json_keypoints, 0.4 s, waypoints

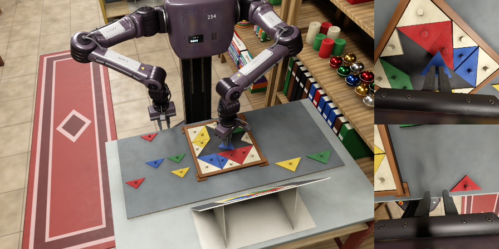R 340 -226 68, 0 1 -100, 7 -100 -1, 24. L 488 20 71, 0 0 -100, 61 -79 0, 6. Base. Camera 1328 -243 1153, -67 8 -74, 17 98 -5
{"right": {"points": [339.8, -226.4, 188.1, 338.3, -203.7, 68.2, 341.2, -247.6, 68.0]}, "left": {"points": [487.3, 19.4, 191.2, 495.6, 9.4, 71.2, 479.7, 30.2, 71.3]}, "base": [0.0, 0.0, 0.000]}

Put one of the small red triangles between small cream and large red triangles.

{"right": {"points": [340.2, -300.2, 175.8, 338.8, -278.1, 55.8, 341.6, -322.0, 55.8]}, "left": {"points": [470.4, -54.8, 182.0, 480.9, -63.7, 62.0, 461.0, -45.8, 62.0]}}
